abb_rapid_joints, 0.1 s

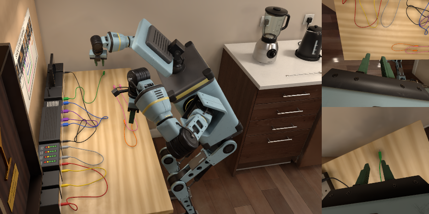R joints 118 73 -80 83 68 -103 107, 496 -611 99, -6 -35 -94, -98 18 0, 34. L joints 148 58 -71 113 115 -115 50, 410 287 320, 13 -3 -99, -22 -98 0, 31. Torso joints 332. Base. Camera 566 1364 1184, -20 -78 -59, -97 22 5
T_ROB_R: MoveAbsJ [118.4,72.9,-79.9,83.1,68.2,-102.9,107.1], vmax, fine, tool0;
T_ROB_R: g_MoveTo 33.9;
T_ROB_L: MoveAbsJ [147.6,58.1,-71.0,112.8,115.0,-114.9,50.0], vmax, fine, tool0;
T_ROB_L: g_MoveTo 30.9;
Set_torso [331.6];
Set_base [0.0,0.0,0.0];

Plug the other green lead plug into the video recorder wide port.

T_ROB_R: MoveAbsJ [117.0,75.0,-82.5,81.2,68.8,-100.6,111.7], vmax, fine, tool0;
T_ROB_L: MoveAbsJ [147.4,58.2,-71.1,113.0,114.9,-114.8,50.0], vmax, fine, tool0;
Set_torso [333.4];
Set_base [-0.1,0.0,0.0];
